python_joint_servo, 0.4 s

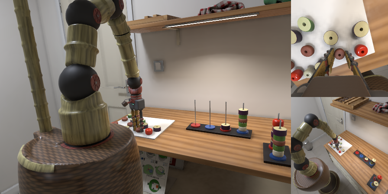R joints -23 20 41 96 0 23 34, 489 192 33, 0 0 -100, -18 -98 0, 39. Torso joints 310. Base. Camera -320 -594 482, 73 65 -23, 65 -76 -8
arm.servo_j([-0.398, 0.341, 0.713, 1.681, -0.008, 0.400, 0.588])
arm.gripper.move(0.039)
torso.move(0.310)
base.move(0.000, 0.000, 0.000)

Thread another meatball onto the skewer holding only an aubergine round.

arm.servo_j([-0.385, 0.291, 0.690, 1.705, -0.007, 0.448, 0.575])
